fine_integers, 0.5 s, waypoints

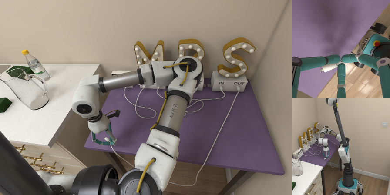R 345 -16 51, 0 1 -100, -100 8 0, 5, tips 0 -9 198, 7 4 198, -9 5 199. Base. Camera 6 -276 696, 68 11 -72, 2 -99 -13
34521,-1553,5095,-21330,23025,105,507,0,-896,19831,659,358,19819,-878,545,19865,0,0,0

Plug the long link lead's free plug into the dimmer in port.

37832,-1319,5956,-20028,24176,103,0,0,-396,19731,32,48,19613,-77,43,19562,9,4,1
